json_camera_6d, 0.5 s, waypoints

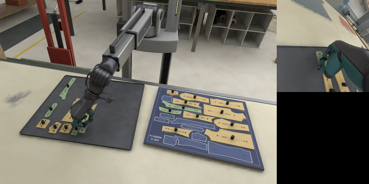R -236 147 848, -4 78 62, -77 37 -51, 0, tips 18 36 104, 19 59 104, 6 32 77, -8 29 69, -17 31 60. Base. Camera 685, 4 -78 -62
{"arm": {"position": [-0.236, 0.147, 0.848], "rotation": [0.631, 0.499, -0.594, -0.775, 0.371, -0.512], "gripper": 0.000, "thumb": [0.018, 0.036, 0.104], "index": [0.019, 0.059, 0.104], "middle": [0.006, 0.032, 0.077], "ring": [-0.008, 0.029, 0.069], "little": [-0.017, 0.031, 0.060]}, "base": [0.000, 0.000, 0.000]}

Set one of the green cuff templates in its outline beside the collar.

{"arm": {"position": [-0.149, 0.119, 0.852], "rotation": [0.852, 0.353, -0.386, -0.522, 0.519, -0.677], "gripper": 0.000, "thumb": [0.018, 0.038, 0.102], "index": [0.020, 0.055, 0.102], "middle": [0.006, 0.032, 0.073], "ring": [-0.008, 0.029, 0.064], "little": [-0.016, 0.031, 0.060]}, "base": [0.000, 0.000, 0.000]}
